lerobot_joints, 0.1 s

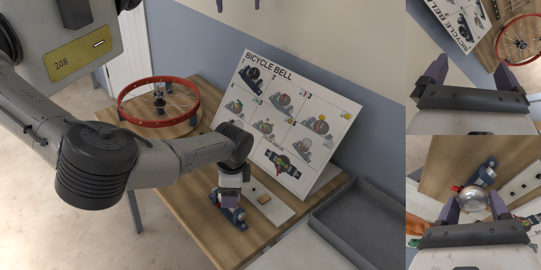R joints 80 11 -112 85 -99 66 -128, 498 4 904, 0 0 -100, -43 90 0, 62. L joints 159 -13 136 135 49 45 -145, 334 377 1239, 15 -7 -99, -92 -37 -12, 94. Torso joints 432. Base. Camera 695 -477 1539, -38 66 -65, 87 49 -1
{"right_j1.pos": 80.4, "right_j2.pos": 11.0, "right_j3.pos": -112.2, "right_j4.pos": 85.4, "right_j5.pos": -98.5, "right_j6.pos": 65.6, "right_j7.pos": -127.7, "right_grip.pos": 66, "left_j1.pos": 158.8, "left_j2.pos": -12.7, "left_j3.pos": 136.3, "left_j4.pos": 134.5, "left_j5.pos": 48.9, "left_j6.pos": 44.8, "left_j7.pos": -145.0, "left_grip.pos": 100, "t1.pos": 432.1, "forward.pos": 0.0, "left.pos": 0.0, "turn_left.pos": 0.0}

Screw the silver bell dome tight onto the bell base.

{"right_j1.pos": 80.4, "right_j2.pos": 11.0, "right_j3.pos": -112.2, "right_j4.pos": 85.4, "right_j5.pos": -98.5, "right_j6.pos": 65.6, "right_j7.pos": -127.7, "right_grip.pos": 62, "left_j1.pos": 158.8, "left_j2.pos": -12.7, "left_j3.pos": 136.3, "left_j4.pos": 134.5, "left_j5.pos": 48.9, "left_j6.pos": 44.8, "left_j7.pos": -145.0, "left_grip.pos": 100, "t1.pos": 432.1, "forward.pos": 0.0, "left.pos": 0.0, "turn_left.pos": 0.0}
